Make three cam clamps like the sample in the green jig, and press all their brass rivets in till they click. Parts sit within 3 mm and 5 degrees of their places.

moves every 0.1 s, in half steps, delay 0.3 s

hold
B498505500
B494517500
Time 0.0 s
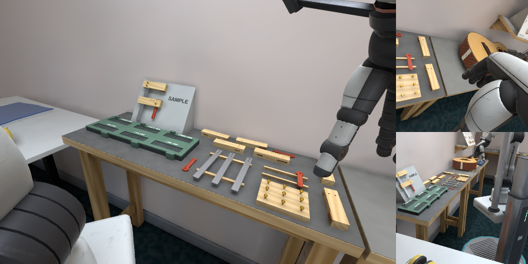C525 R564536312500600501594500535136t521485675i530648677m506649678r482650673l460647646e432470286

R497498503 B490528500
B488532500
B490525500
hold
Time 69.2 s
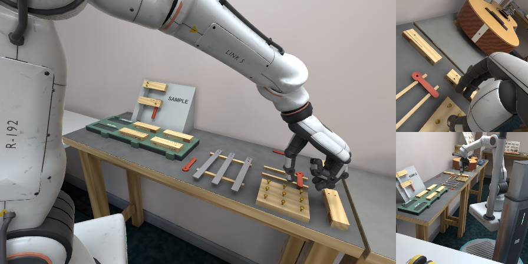C525 R580580352497600501597503476049t521531677i533602678m509602678r486557594l470556584e460484309

R525506485499508496500
R511502493
hold
hold
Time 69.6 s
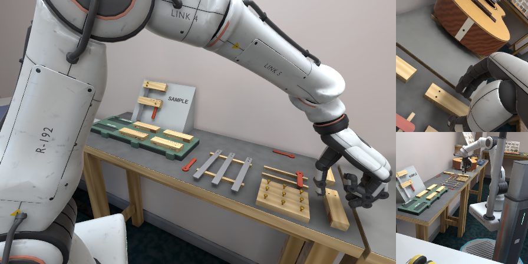C525 R595584343498600501592502462049t521531677i533602678m509602678r486557594l470556584e472488312

hold
hold
hold
R496498499
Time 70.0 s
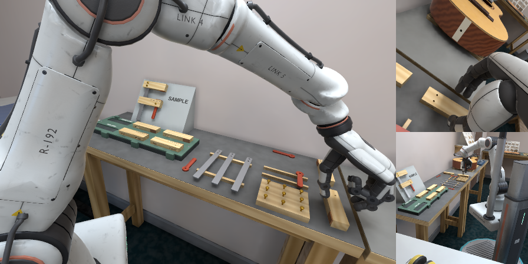C525 R597584342499600500592501460049t521531677i533602678m509602678r486557594l470556584e473489312

hold
hold
hold
R498506499
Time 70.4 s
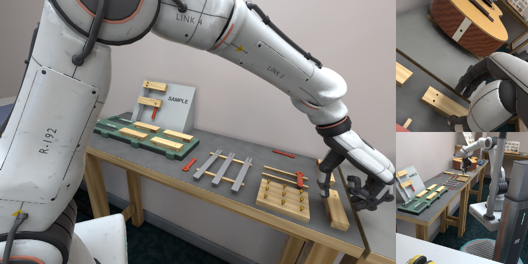C525 R596584343500600500592500460049t521531677i533602678m509602678r486557594l470556584e473489312

R498514499
R498526499
R498532499
R498528499
R498516499
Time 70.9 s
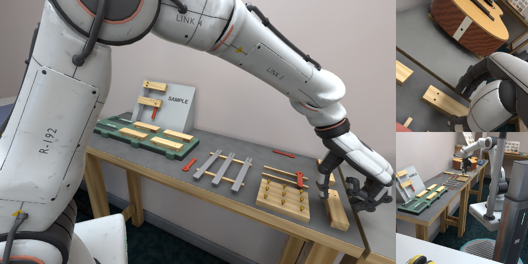C525 R596586343500600500592501460049t521531677i533602678m509602678r486557594l470556584e473489312

R500506498
hold
hold
R498498499t500503500i500496500m500496500
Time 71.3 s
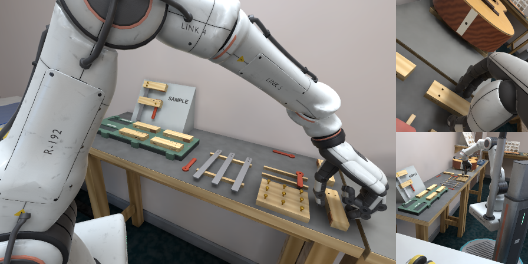C525 R596592343500600500592501460049t521531677i533602678m509602678r486557594l470556584e475490313

Rt500509500i500491500m500491500
Rt500512500i500487500m500487500
Rt500512500i500492500m500489500
Rt500504500i500494500
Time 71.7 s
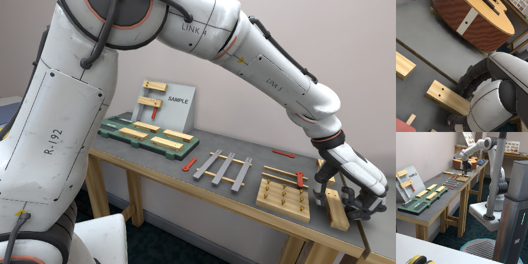C525 R596592342500600500592500460043t522534677i533598678m509598678r486557594l470556584e475490313

Rt501513496i499493498m499494497r500500498l500500499
Rt502528490i498486495m499487493r500500496l501500496
Rt503534488i498484494m499485492r500500496
Rr500500496l501501496
